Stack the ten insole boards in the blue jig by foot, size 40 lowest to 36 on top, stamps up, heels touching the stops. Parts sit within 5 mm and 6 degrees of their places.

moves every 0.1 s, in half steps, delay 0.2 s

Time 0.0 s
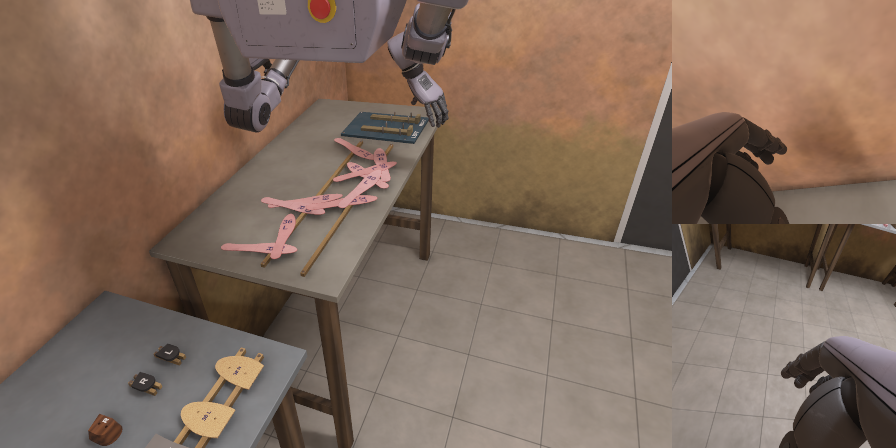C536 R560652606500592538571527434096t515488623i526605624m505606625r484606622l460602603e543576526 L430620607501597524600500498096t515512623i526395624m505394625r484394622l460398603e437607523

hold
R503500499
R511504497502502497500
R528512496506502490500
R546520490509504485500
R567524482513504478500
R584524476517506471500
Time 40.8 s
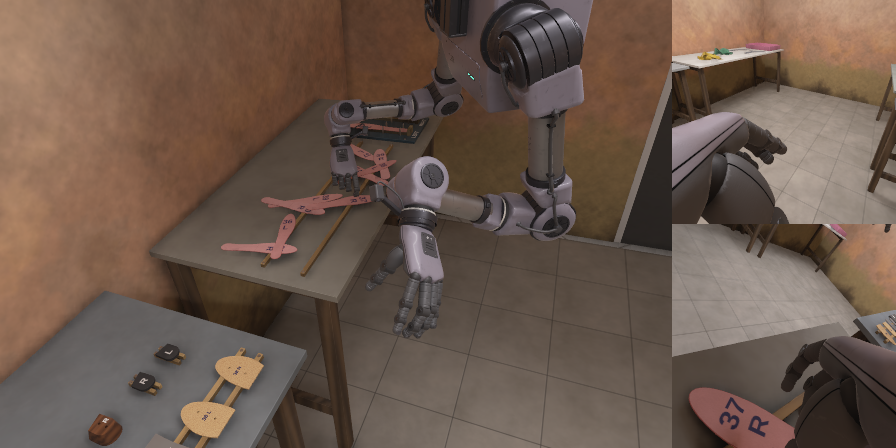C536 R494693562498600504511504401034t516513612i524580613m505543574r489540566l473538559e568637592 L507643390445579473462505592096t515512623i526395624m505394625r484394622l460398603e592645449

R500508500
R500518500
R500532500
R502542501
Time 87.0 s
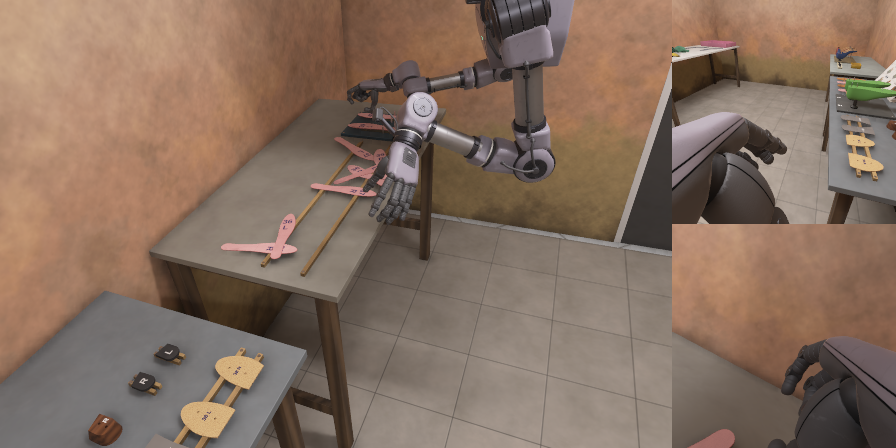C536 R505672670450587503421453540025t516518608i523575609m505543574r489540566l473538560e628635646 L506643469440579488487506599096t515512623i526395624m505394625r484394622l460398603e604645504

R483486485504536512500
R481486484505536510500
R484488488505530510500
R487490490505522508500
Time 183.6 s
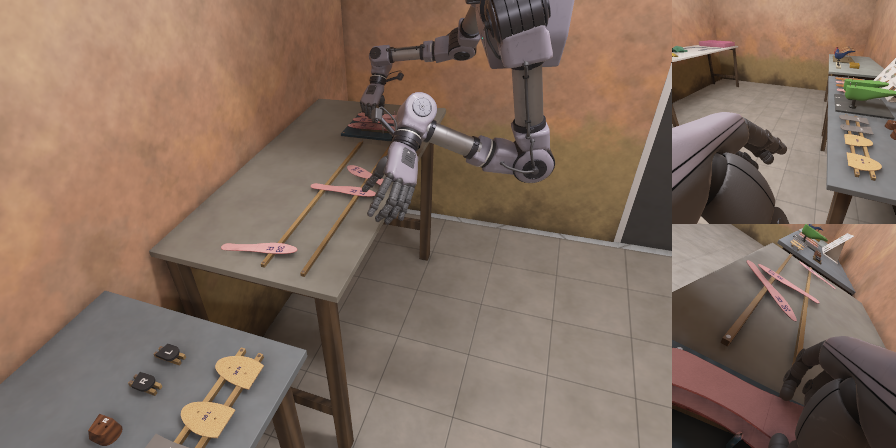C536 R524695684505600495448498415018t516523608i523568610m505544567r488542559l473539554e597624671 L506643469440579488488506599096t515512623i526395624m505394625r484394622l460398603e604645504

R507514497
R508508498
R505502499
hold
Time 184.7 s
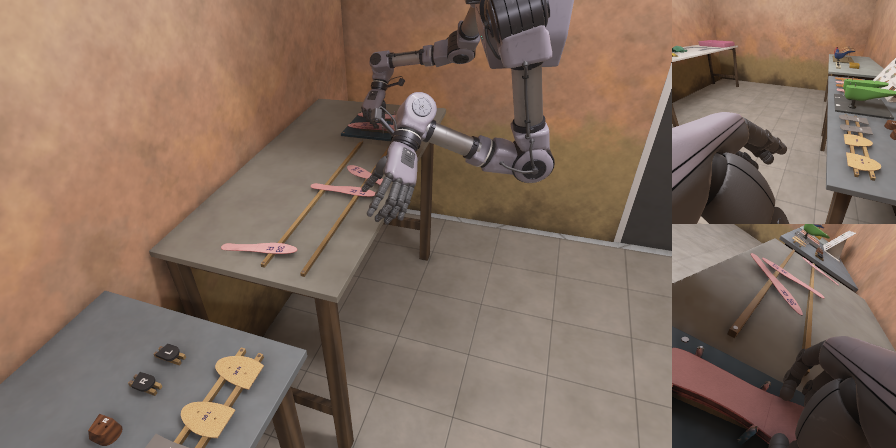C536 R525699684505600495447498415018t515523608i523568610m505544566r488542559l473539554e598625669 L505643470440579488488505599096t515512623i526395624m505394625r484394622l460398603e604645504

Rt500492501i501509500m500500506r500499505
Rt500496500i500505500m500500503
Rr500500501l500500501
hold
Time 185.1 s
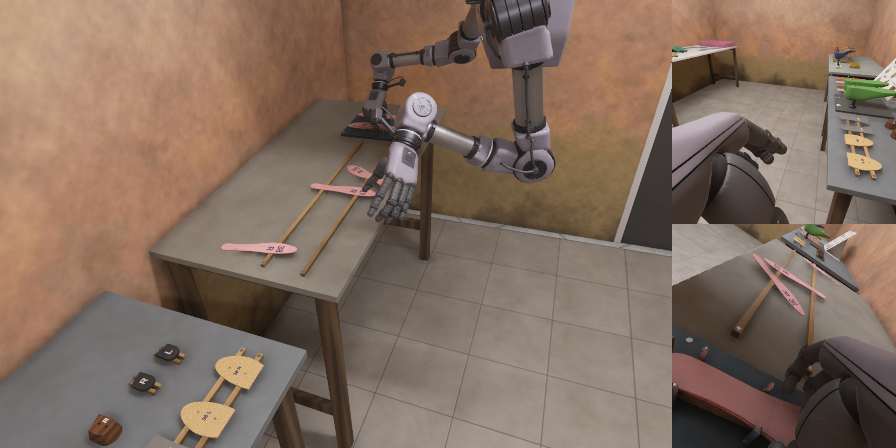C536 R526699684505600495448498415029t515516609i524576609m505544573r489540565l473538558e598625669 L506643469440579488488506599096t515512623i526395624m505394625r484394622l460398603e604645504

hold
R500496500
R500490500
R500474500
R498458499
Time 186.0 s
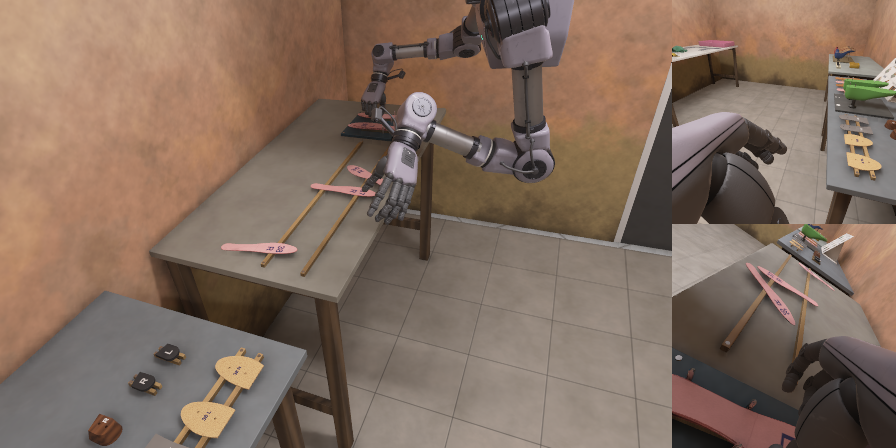C536 R523688681501600496446497416030t515515609i524578609m505544574r489540566l473538559e605620674 L506643470440579488488505599096t515512623i526395624m505394625r484394622l460398603e604645504

R456466429503512534500
R454468426504514535500
R452468425504514535500
R452468425504514535500
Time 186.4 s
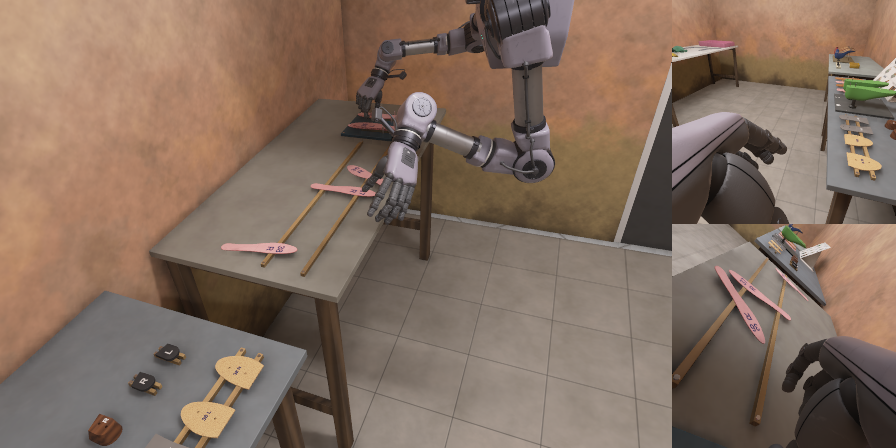C536 R515681669481598499442488420030t515515609i524578609m505544574r489540566l473538559e612619675 L506643469440579488488505599096t515512623i526395624m505394625r484394622l460398603e604645504

R454470428507512535500
R453470427508514533500
R453470427508514533500
R455472431509512531500
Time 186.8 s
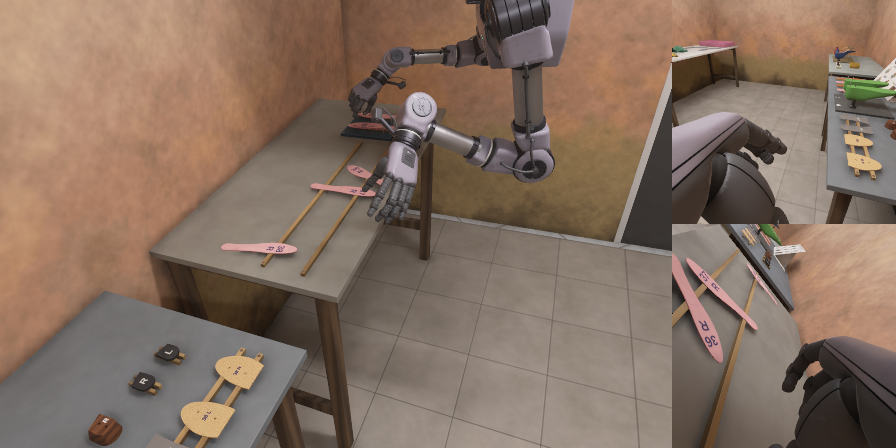C536 R503673652456590507438476425030t515515609i524578609m505544574r489540566l473538559e618631660 L506643470440579488488506599096t515512623i526395624m505394625r484394622l460398603e604645504

R467478450509508524500
R477484465506506517500
R489494484502504508500
R497498493
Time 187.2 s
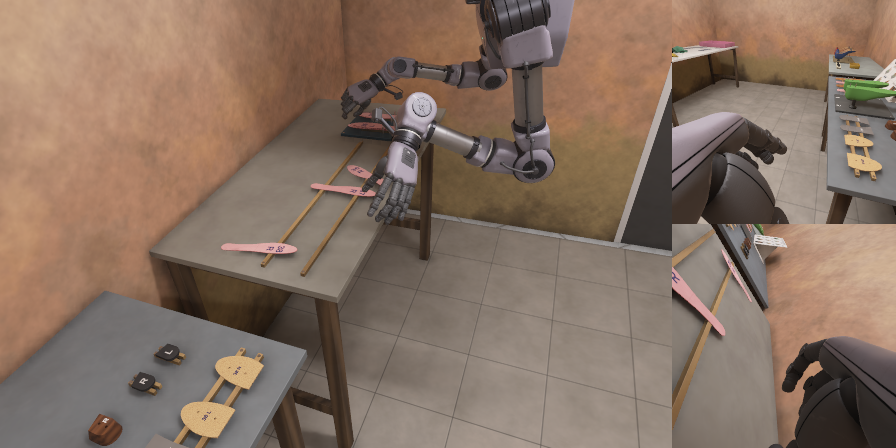C536 R495668641442580515438468428030t515515609i524578609m505544574r489540566l473538559e616641640 L506643469440579488488506599096t515512623i526395624m505394625r484394622l460398603e604645504

R500500500
hold
hold
hold
R498500499
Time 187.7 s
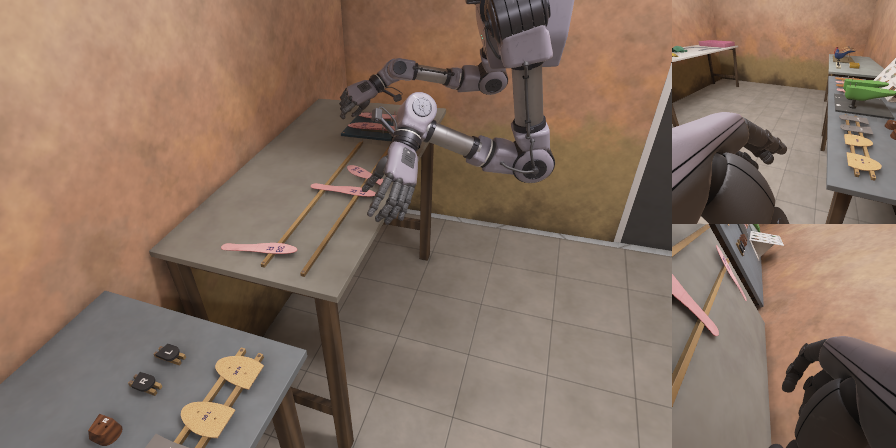C536 R495667641441579516438468429030t515515609i524578609m505544574r489540566l473538559e616642638 L506643469440579488488505599096t515512623i526395624m505394625r484394622l460398603e604645504

hold
hold
R500502500
hold
hold
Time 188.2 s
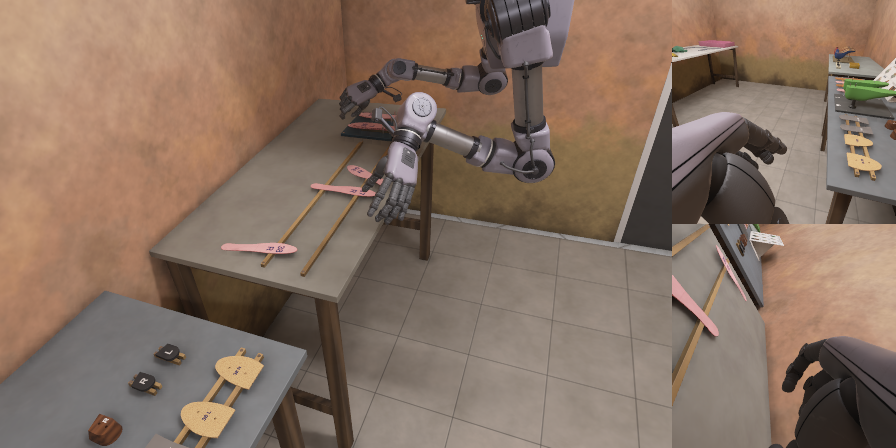C536 R494667641441579516438468429030t515515609i524578609m505544574r489540566l473538559e616642638 L506643469440579488488505599096t515512623i526395624m505394625r484394622l460398603e604645504

B502502504
B506507514
B513515528
B520523543
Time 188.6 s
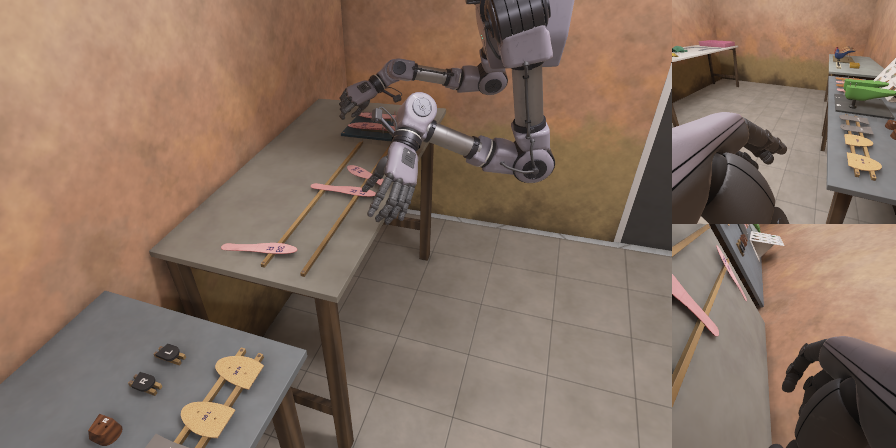C536 R494668640441579516438468428030t515515609i524578609m505544574r489540566l473538559e615642638 L506643469440579488487505599096t515512623i526395624m505394625r484394622l460398603e604645504

B525529555
B529535565
B532538572
B533540575
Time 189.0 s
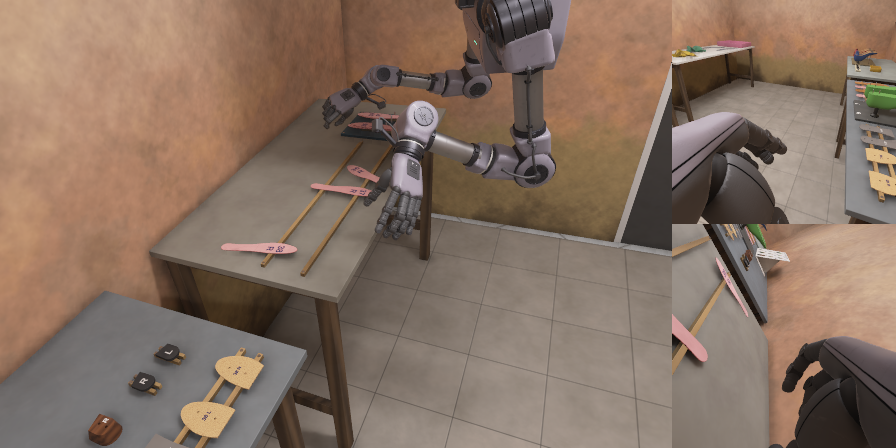C536 R473668616439579508448468421030t515515609i524578609m505544574r489540566l473538559e590642628 L508643448442579480474505596096t515512623i526395624m505394625r484394622l460398603e600645494

B534541577
B532539572
B529534565
B524529556
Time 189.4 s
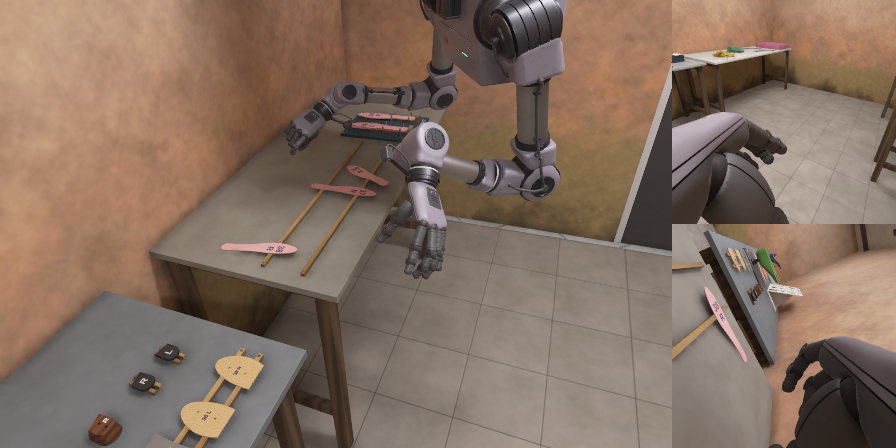C536 R447668571439579494467468411030t515515609i524578609m505544574r489540566l473538559e559642608 L518643414447579468454505589096t515512623i526395624m505394625r484394622l460398603e598645479

B520523545
B514516532
B508509517
hold
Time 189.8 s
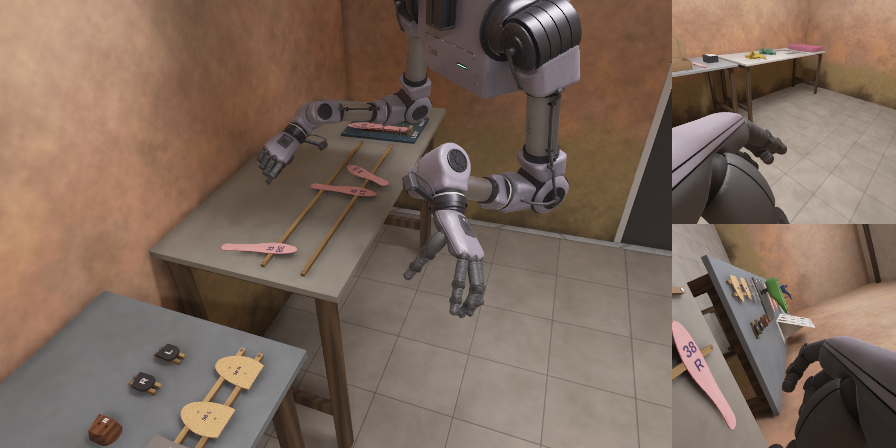C536 R436668536441579485481468407030t515515609i524578609m505544574r489540566l473538559e542642593 L529643393453579460441505581096t515512623i526395624m505394625r484394622l460398603e598645471

hold
hold
hold
hold
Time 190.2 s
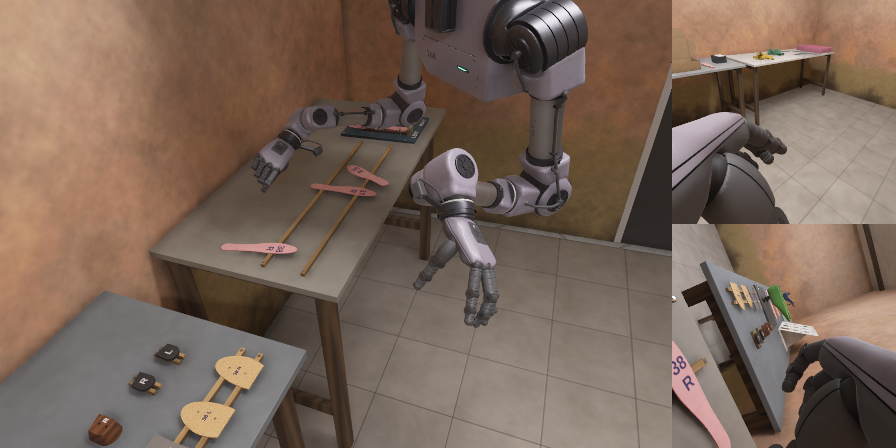C536 R435668533441579484482468407030t515515609i524578609m505544574r489540566l473538559e541642592 L531643391454579459439505579096t515512623i526395624m505394625r484394622l460398603e598645470

hold
R499506495501500494500t500498503i500502503
R497514486503502488500
R494526475503504479500
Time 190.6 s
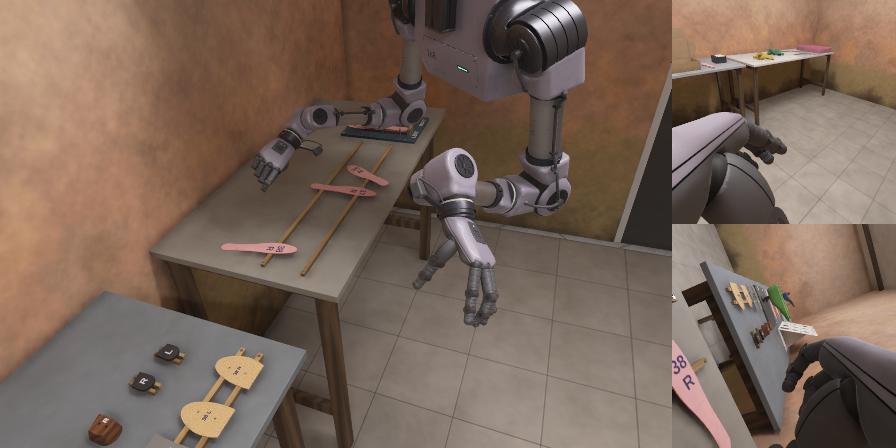C536 R435668533441579484482468407031t515515609i524578609m505544574r489540566l473538559e540642591 L531643391454579459439505579096t515512623i526395624m505394625r484394622l460398603e598645470

R492536467504504470500
R489540463505504464500
R488540462504504463500
R489542463504504463500
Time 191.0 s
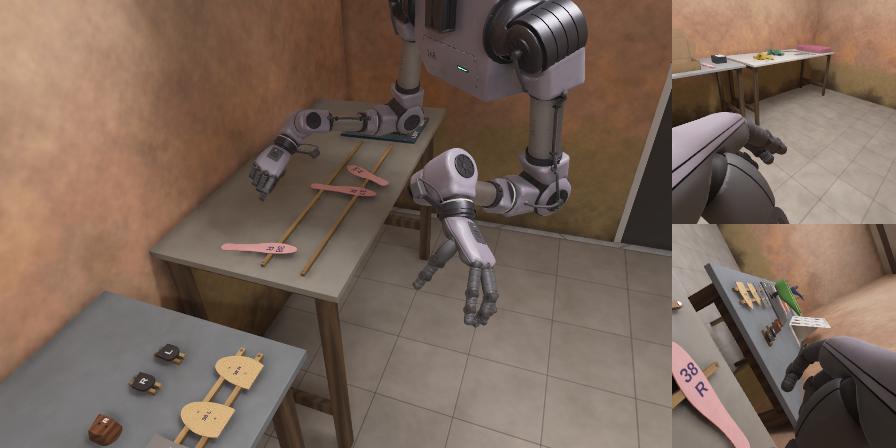C536 R434674527456589487475474407033t515513612i524580612m505544574r489540566l473538559e534645578 L531643391454579459439506579096t515512623i526395624m505394625r484394622l460398603e598645470

R490544462504504463500
R489542463505504464500
R489542463505504464500
R489540463503504464500
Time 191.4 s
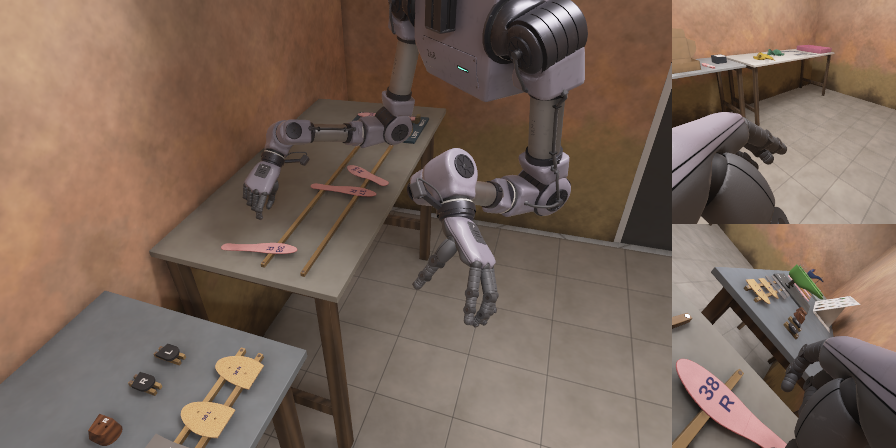C536 R433683521478597490468483407033t515513612i524580612m505544574r489540566l473538559e526646568 L531643391454579459439506579096t515512623i526395624m505394625r484394622l460398603e598645470

R490540466502504466500
R492530474502504473500
R494522483501504482500
R498510492501502491500
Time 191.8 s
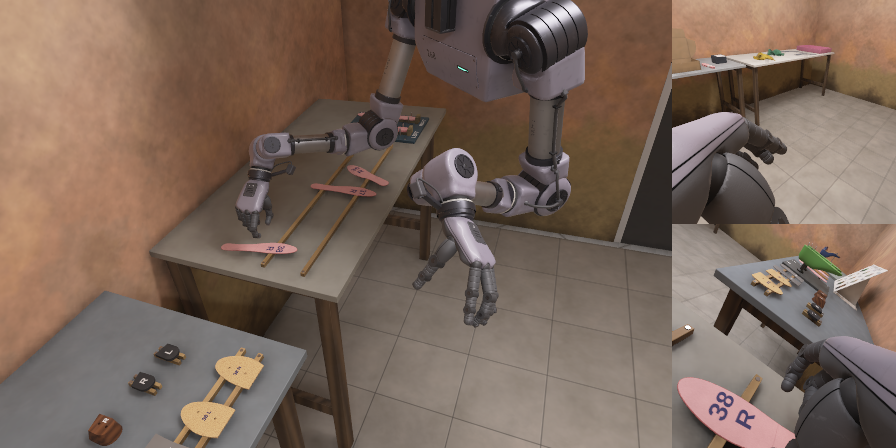C536 R431692513506600493462496408033t515513612i524580612m505544574r489540566l473538559e513642556 L531643391454579459439506579096t515512623i526395624m505394625r484394622l460398603e598645470

hold
R500500500
hold
hold
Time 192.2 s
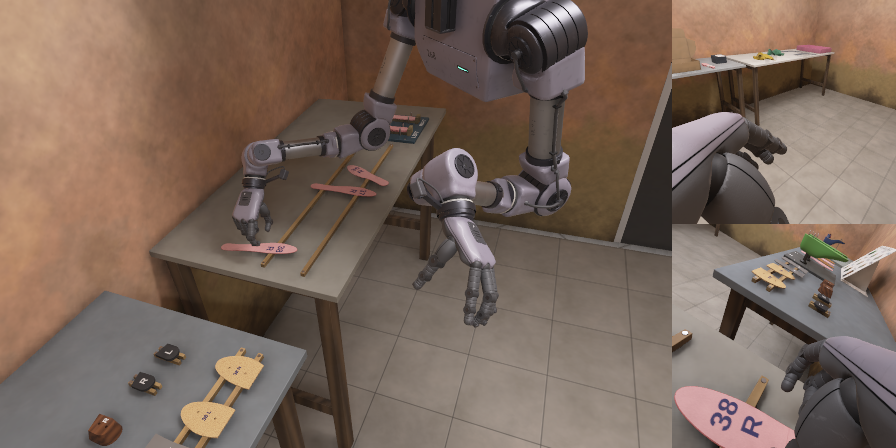C536 R431694511512599494460499408033t515513612i524580612m505544574r489540566l473538559e511641555 L531643391454579459439505579096t515512623i526395624m505394625r484394622l460398603e598645470

hold
R499498502
hold
R501500503
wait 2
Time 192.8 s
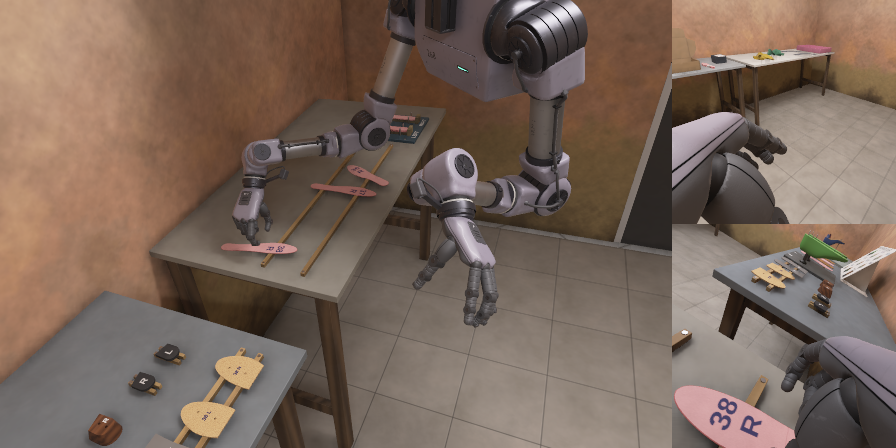C536 R431694511512599494460499408033t515513612i524580612m505544574r489540566l473538559e511641555 L531643391454579459439505579096t515512623i526395624m505394625r484394622l460398603e598645470

hold
R498508499
R500518500
R501532498501498498500
R501542498
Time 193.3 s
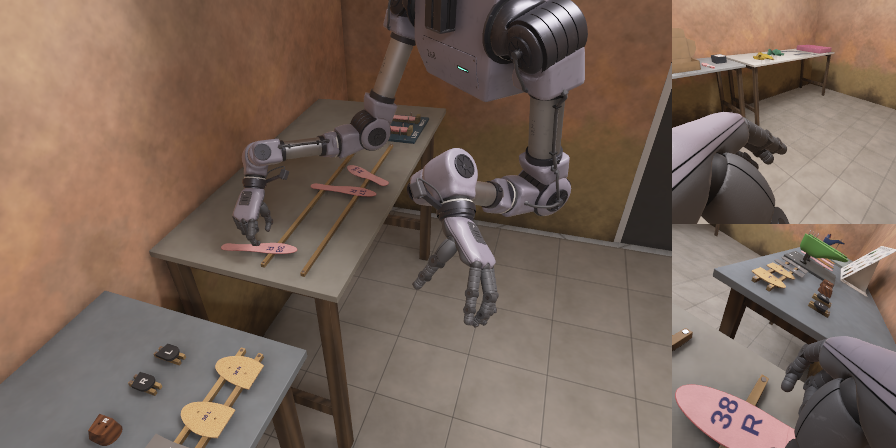C536 R431695511512599494460499408033t515513612i524580612m505544574r489540566l473538559e511641555 L531643391454579459439505579096t515512623i526395624m505394625r484394622l460398603e598645470

R499540497
R500532500
R500518500
R500510500
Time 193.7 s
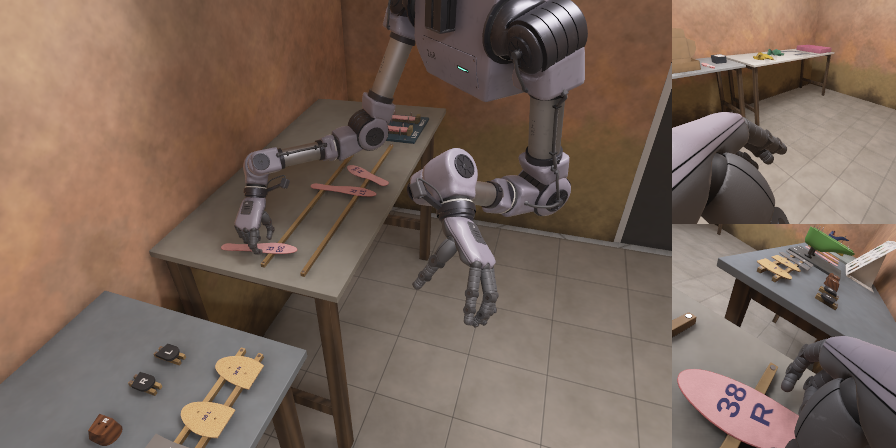C536 R431703511513599494461500408033t515513612i524580612m505544574r489540566l473538559e509640554 L531643391454579459439505579096t515512623i526395624m505394625r484394622l460398603e598645470

R500504500
hold
hold
Rt501503497i500496497
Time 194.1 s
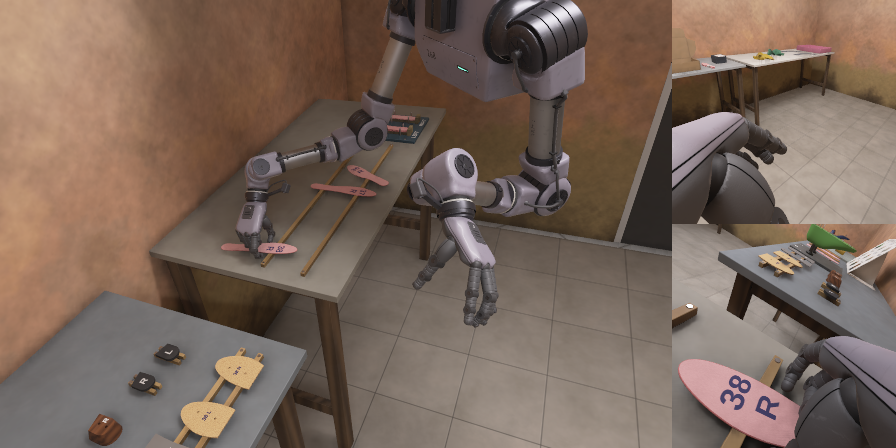C536 R431705511513599494461499408033t515513612i524580612m505544574r489540566l473538559e509640554 L531643391454579459439505579096t515512623i526395624m505394625r484394622l460398603e598645470

Rt500505497i499495497
hold
Rt500503499i500496500
Rt500505499i499495500
Rt500506500
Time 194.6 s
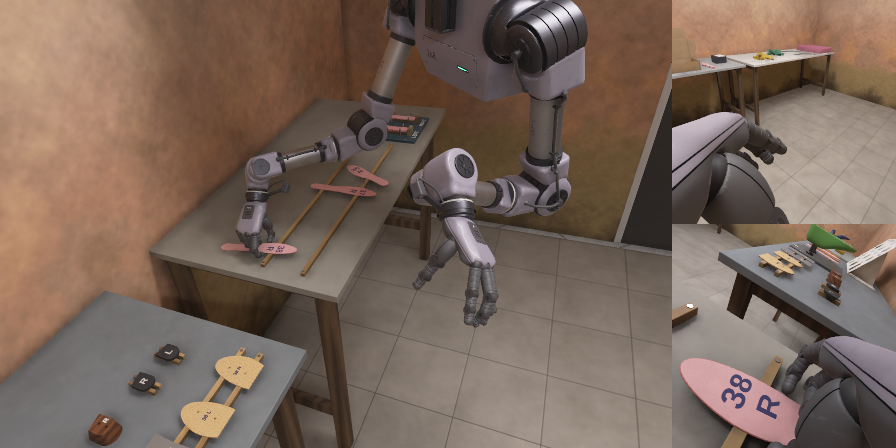C536 R431705511513599494461499408027t515518609i523575609m505544574r489540566l473538559e509640554 L531643391454579459439505579096t515512623i526395624m505394625r484394622l460398603e598645470

Rt500501500i500499500
Rt501504499i500496498m500500499r500500498l500500499
Rt501507498i499493497m500500497r500500497l500500497
Rt501508498i499492497
R500500500t501504499i500496499m500500497r500500497
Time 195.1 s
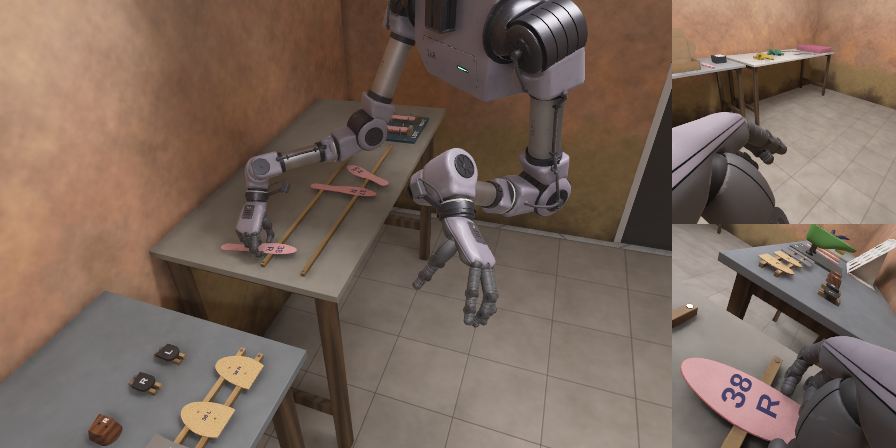C536 R431705511513599494461499408023t515520608i523572609m505544574r489540565l473538559e509640554 L531643391454579459439505579096t515512623i526395624m505394625r484394622l460398603e598645470

R503496499t501502500i500498500m500500497r500500497l500500498
R503484499m500500497
R500464500t500502500m500500497r500501498l500501498
R498448503499502502500
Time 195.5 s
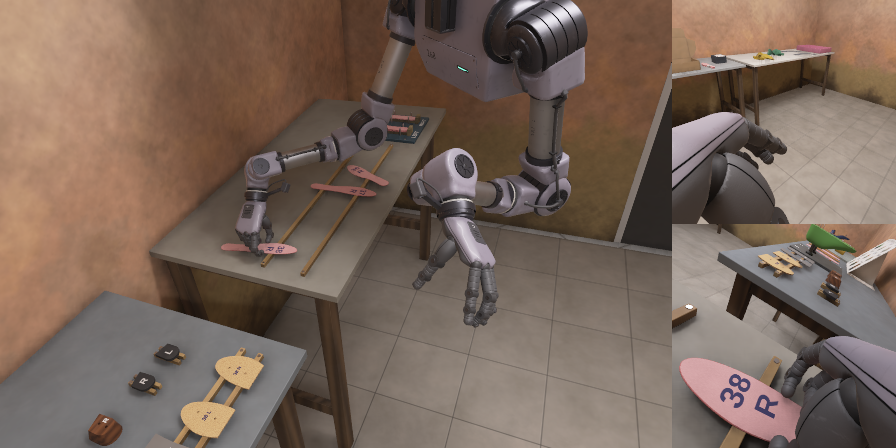C536 R432704511513599494461500408021t516521608i523571609m505544570r489540561l473538556e509641554 L531643391454579459439505579096t515512623i526395624m505394625r484394622l460398603e598645470

R498440511499506502500
R500448523495514504500
R497458536490524505500
R498470546488530509500
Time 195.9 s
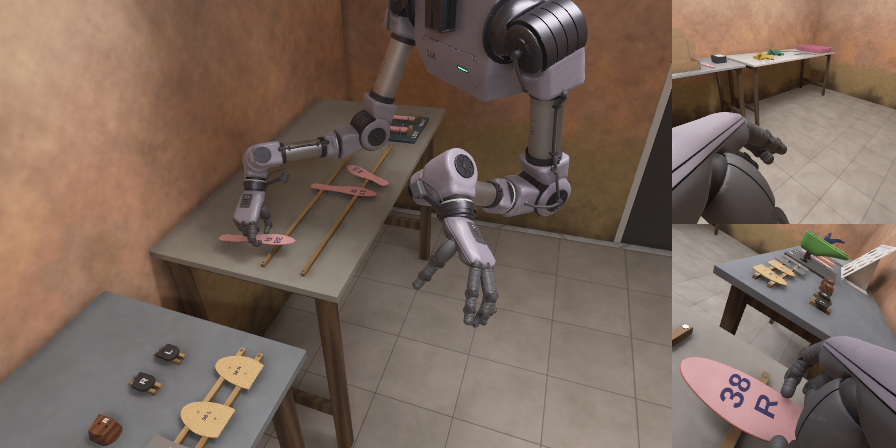C536 R431695512511599494460499409021t515522608i523571609m505544567r488541560l473539554e511642556 L531643391454579459439505579096t515512623i526395624m505394625r484394622l460398603e598645470

R499474548487532511500
R500476551486534512500
R498476550488534512500
R499478548490534513500
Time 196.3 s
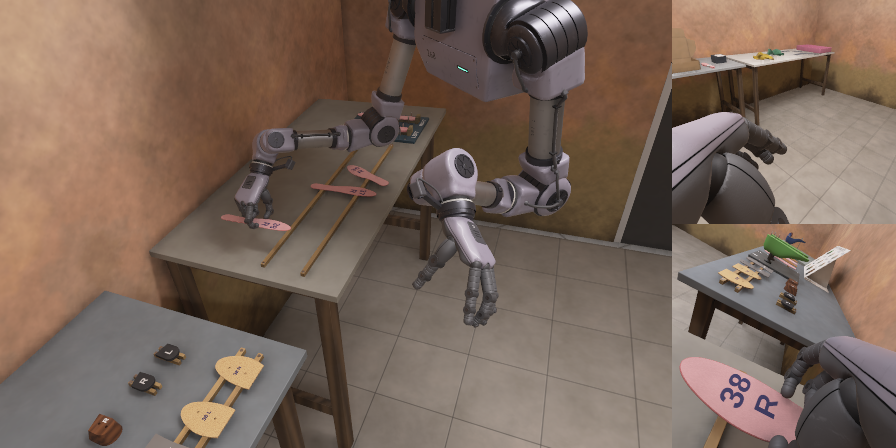C536 R431687520503599484443489419021t515522608i523571609m505544567r488541560l473539554e519644567 L531643391454579459439505579096t515512623i526395624m505394625r484394622l460398603e598645470

R499476548489534514500
R499478548491534515500
R499476548491534515500
R498478546492534516500
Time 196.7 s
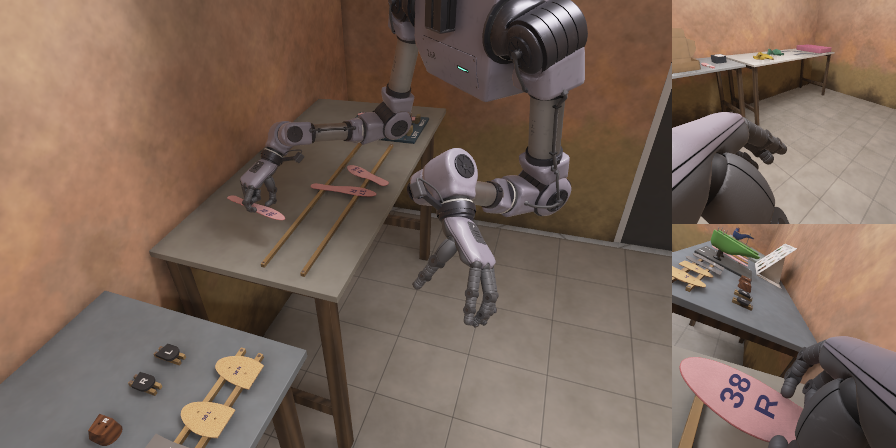C536 R430682530489597477427477436021t515522608i523571609m505544567r488541560l473539554e529645578 L531643391454579459439505579096t515512623i526395624m505394625r484394622l460398603e598645470

R500478547494534517500
R500478547494534517500
R500476547495534516500
R498478546497534517500
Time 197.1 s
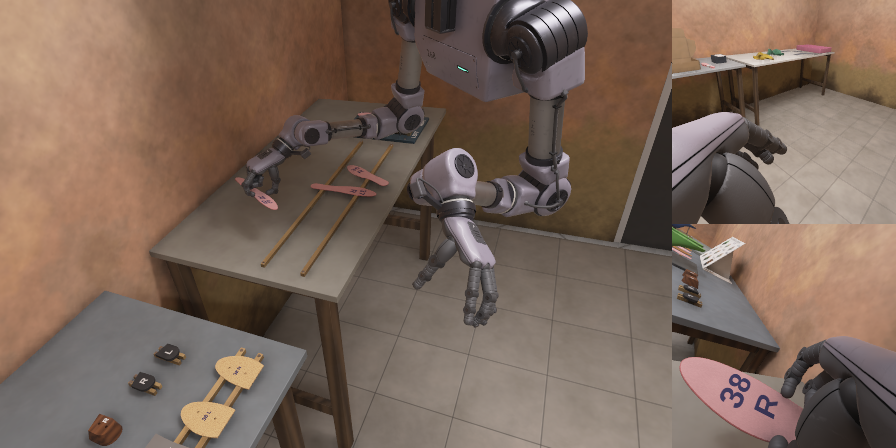C536 R429677540473593476417465457021t515522608i523571609m505544567r488541560l473539554e539644585 L531643391454579459439505579096t515512623i526395624m505394625r484394622l460398603e598645470

R498478546499534518500
R498478546499534518500
R498478546500534519500
R498478546501534517500
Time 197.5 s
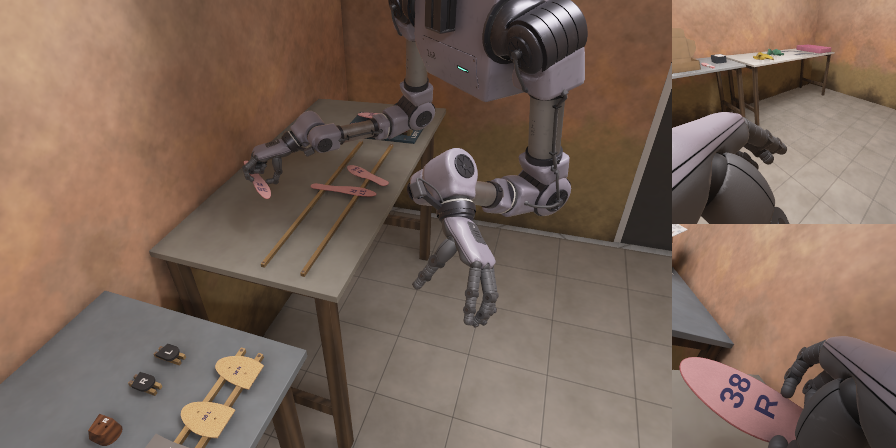C536 R428671551455588483414452482021t515522608i523571609m505544567r488541560l473539554e549643587 L531643391454579459439505579096t515512623i526395624m505394625r484394622l460398603e598645470

R499480541501532517500
R497482536502528515500
R496486526502522513500
R498490515500514507500
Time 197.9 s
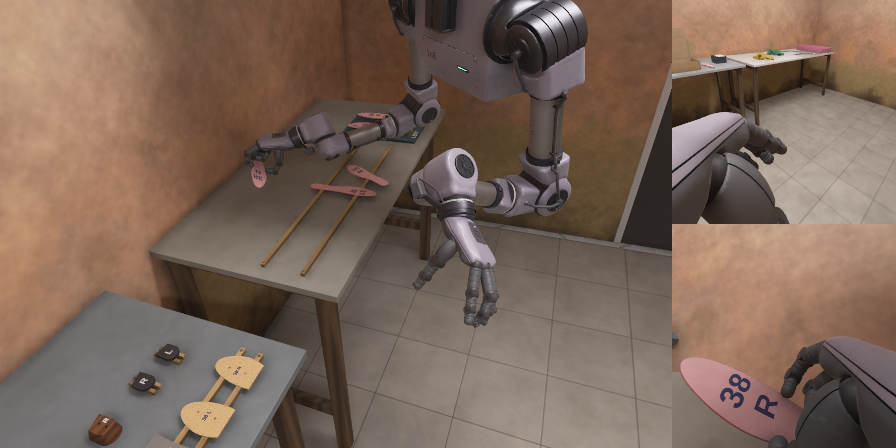C536 R427667561442581496419442501021t515522608i523571609m505544567r488541560l473539554e551642591 L531643391454579459439505579096t515512623i526395624m505394625r484394622l460398603e598645470

R499496506
hold
hold
B500499497
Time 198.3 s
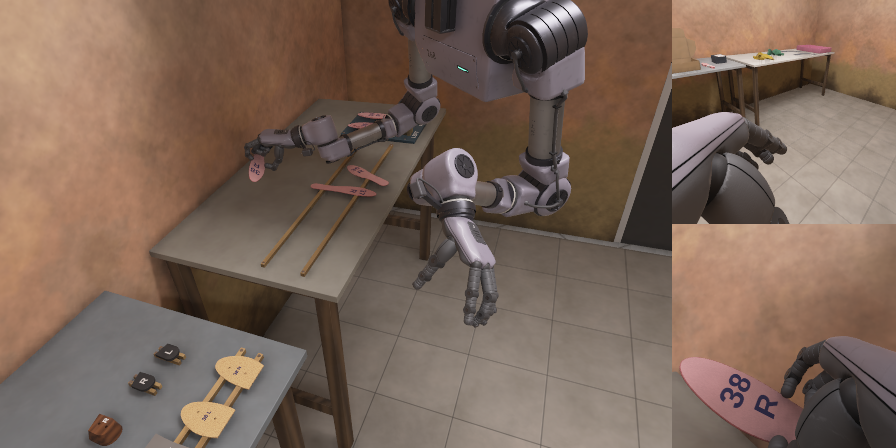C536 R427665564438579501421439508021t515522608i523571609m505544567r488541560l473539554e551642591 L531643391454579459439505579096t515512623i526395624m505394625r484394622l460398603e598645470

B500498489
B501497478
B502495466
B503493455
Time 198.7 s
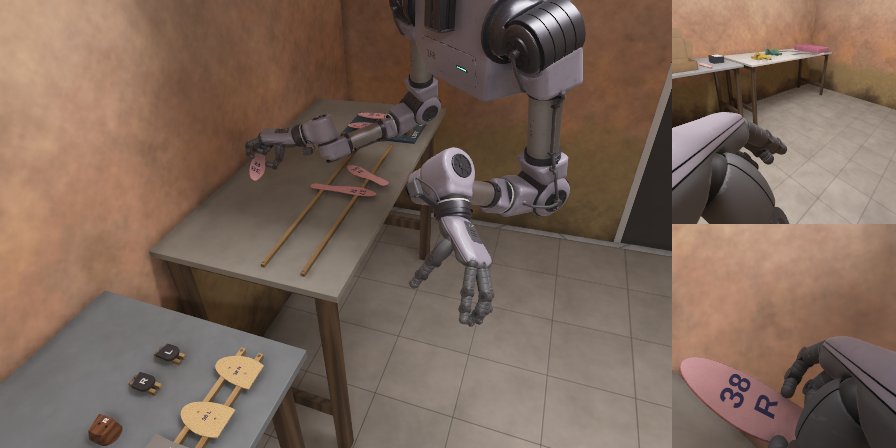C536 R428665567438579502422439509021t515522608i523571609m505544567r488541560l473539554e552642592 L528643392453579460441505581096t515512623i526395624m505394625r484394622l460398603e597645470

B503491444
B503490436
B504489430
B504488425
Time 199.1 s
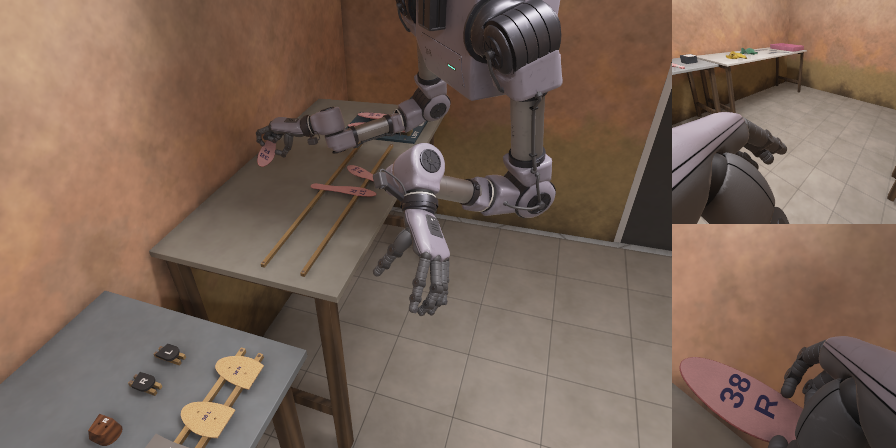C536 R436665593440579512424439522021t515522608i523571609m505544567r488541560l473539554e563642597 L506643404447579468455506589096t515512623i526395624m505394625r484394622l460398603e587645469

B504488420
B504487417
B504487419
B504488421
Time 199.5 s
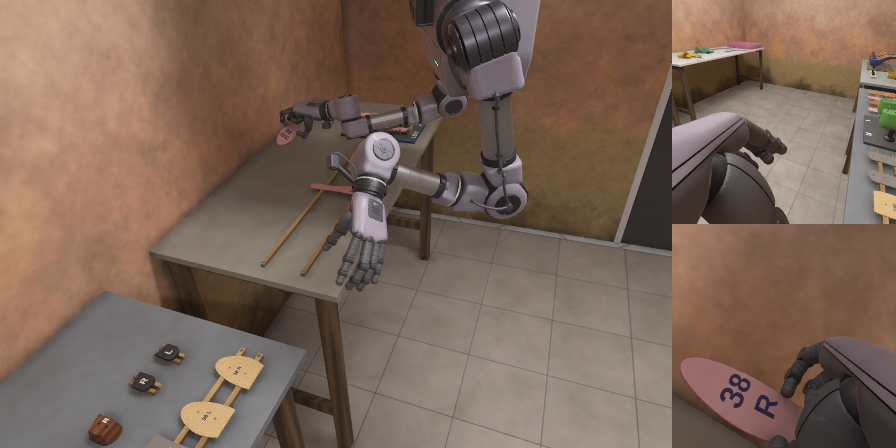C536 R451665622443579524430439536021t515522608i523571609m505544567r488541560l473539554e574642600 L483643422442579479473506596096t515512623i526395624m505394625r484394622l460398603e577645470

B504489424
B504489428
B504490435
B503491446
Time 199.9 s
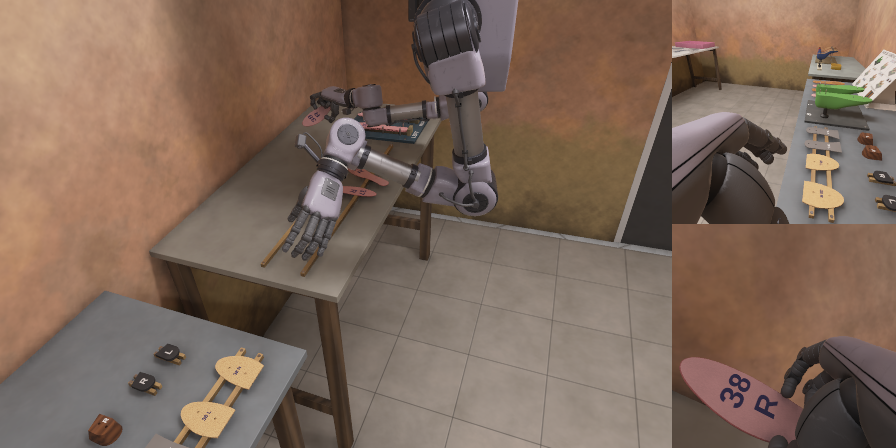C536 R478665653451579537441439553021t515522608i523571609m505544567r488541560l473539554e595642601 L459643452439579494498506600096t515512623i526395624m505394625r484394622l460398603e560645476

B502493456
B502495467
B501497477
B501499489
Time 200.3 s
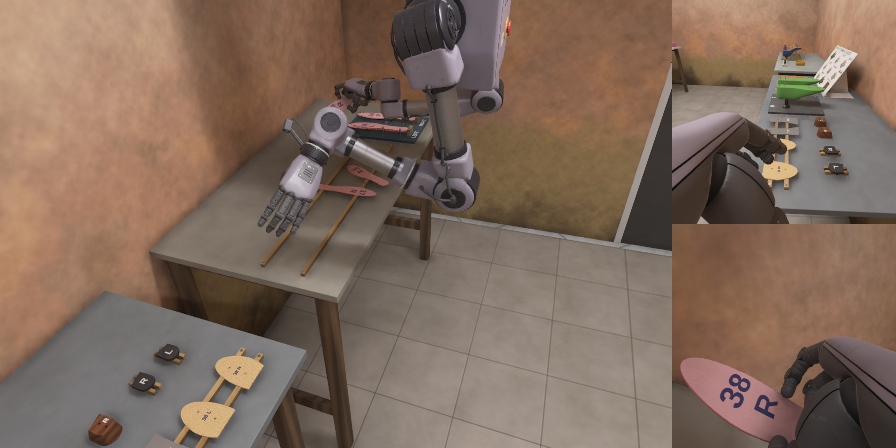C536 R496665667457579544449439560021t515522608i523571609m505544567r488541560l473539554e604642600 L450643470439579503512506599096t515512623i526395624m505394625r484394622l460398603e553645480

hold
hold
hold
hold
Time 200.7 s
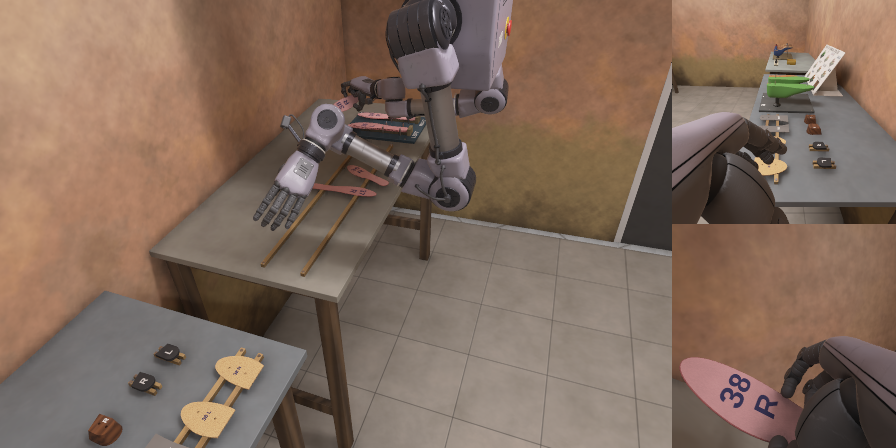C536 R499665668457579544450439561021t515522608i523571609m505544567r488541560l473539554e605642599 L449643473439579504514506599096t515512623i526395624m505394625r484394622l460398603e552645481

hold
R505504508498506499500
R510508515495512497500
R517514526490522494500
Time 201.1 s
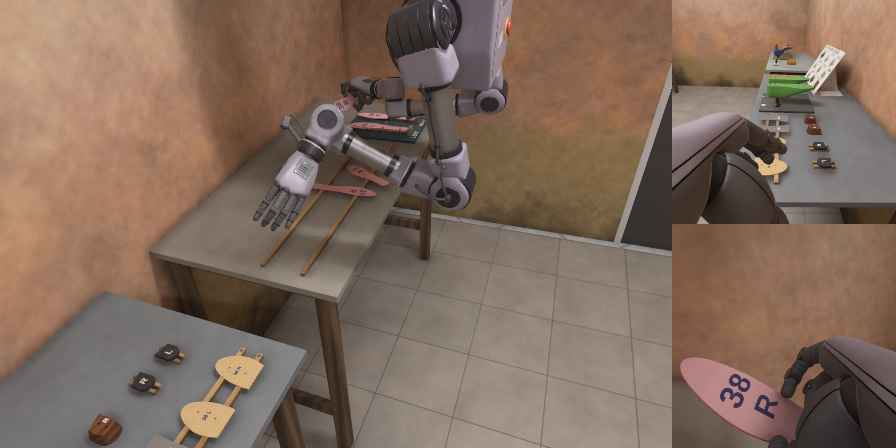C536 R499665669458579545451439562021t515522608i523571609m505544567r488541560l473539554e605642599 L449643473439579504514505599096t515512623i526395624m505394625r484394622l460398603e552645481

R524518533486528492500
R528522538485532491500
R531522542485534491500t499502499i500499500m500500501l500500501
R530522544483536490500
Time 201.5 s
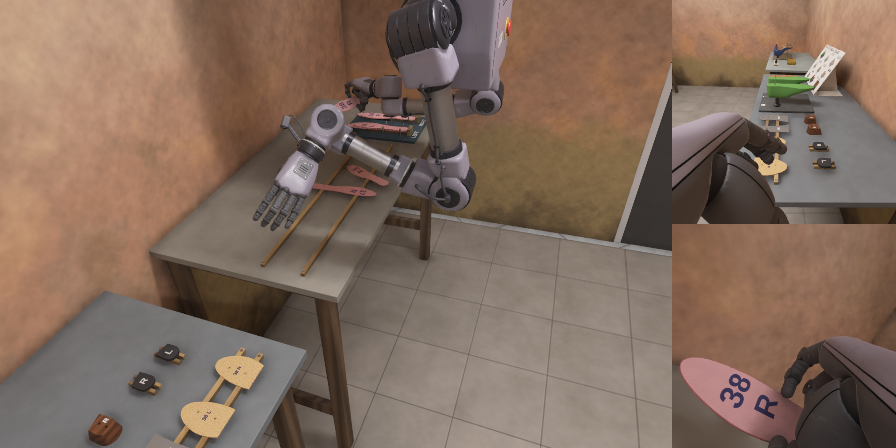C536 R504669675470585544461447575021t515522608i523571609m505544567r488541560l473539554e601643600 L449643473439579504514505599096t515512623i526395624m505394625r484394622l460398603e552645481

R529522541484534492500
R531522542483536494500
R531522542481536496500
R530522544481536496500
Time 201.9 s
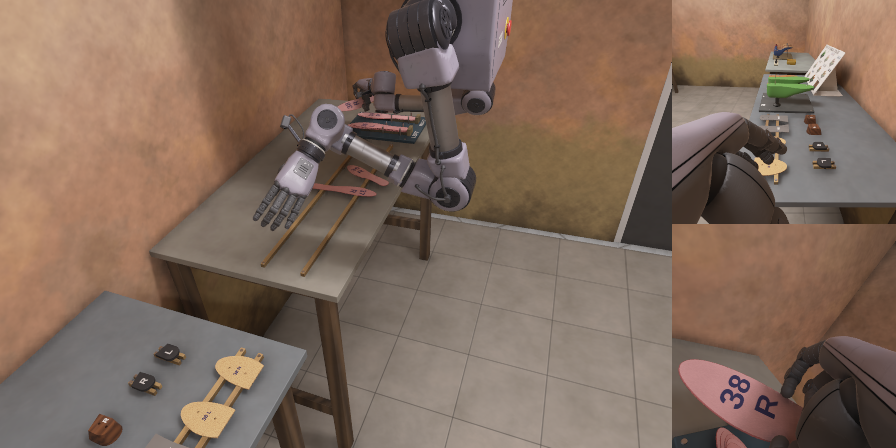C536 R511674684485591538479459589020t515522608i523571609m505544568r488541560l473539555e596643605 L449643473439579504514505599096t515512623i526395624m505394625r484394622l460398603e552645481

R532524545481534496500
R530522544482534499500
R532522545483534501500
R532522545483534501500
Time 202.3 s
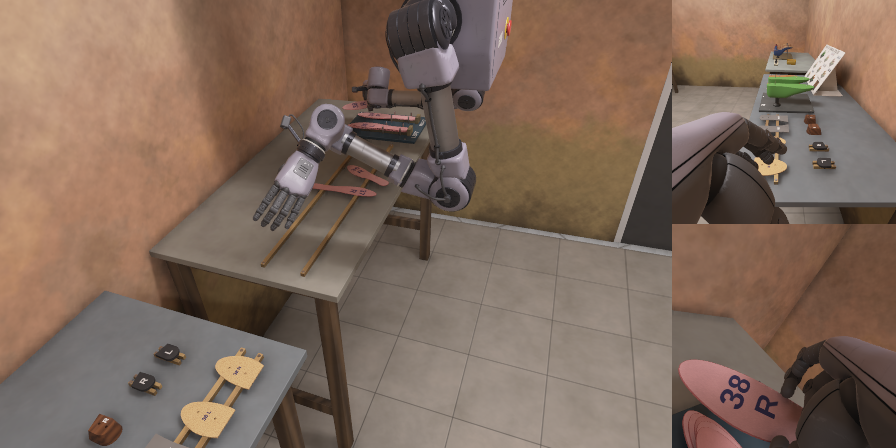C536 R518679692495596528501472596020t515522608i523571609m505544568r488541560l473539555e590642613 L449643473439579504514505599096t515512623i526395624m505394625r484394622l460398603e552645481

R533522543482534503500
R533522543482534503500
R533522543482534503500
R533522543483534506500
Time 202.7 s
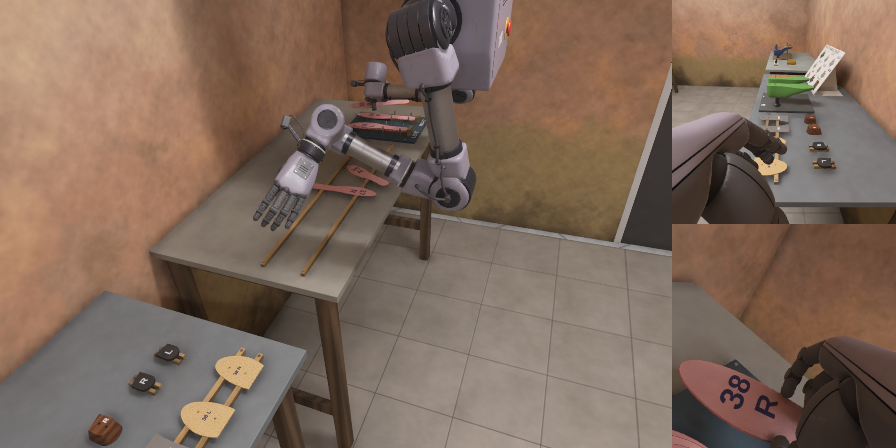C536 R524684701497599516526485596020t515522608i523571609m505544568r488541560l473539555e586639621 L449643473439579504514505599096t515512623i526395624m505394625r484394622l460398603e552645481

R530522539484532507500
R524520531490524505500
R515518518493514503500
R507522509497508501500
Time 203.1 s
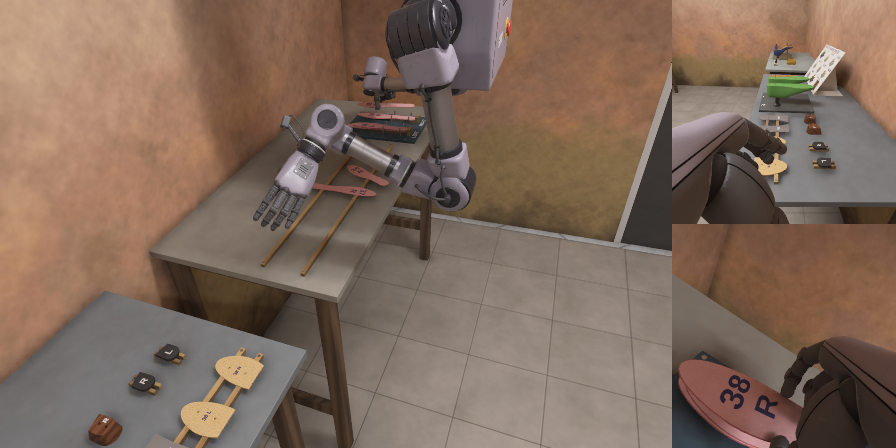C536 R530688708496600506545496589020t515522608i523571609m505544568r488541560l473539555e584636628 L449643473439579504514505599096t515512623i526395624m505394625r484394622l460398603e552645481

R502526504
R498528499500500500500
R501530498
R500526500
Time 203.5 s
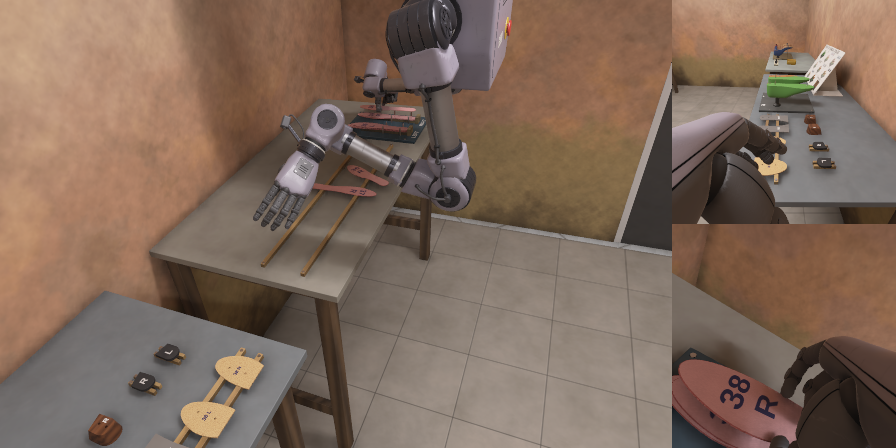C536 R531694710495600504549499587020t515522608i523571609m505544568r488541560l473539555e580636629 L449643473439579504514505599096t515512623i526395624m505394625r484394622l460398603e552645481

R503524499
R504518498
R507514497
R507506497
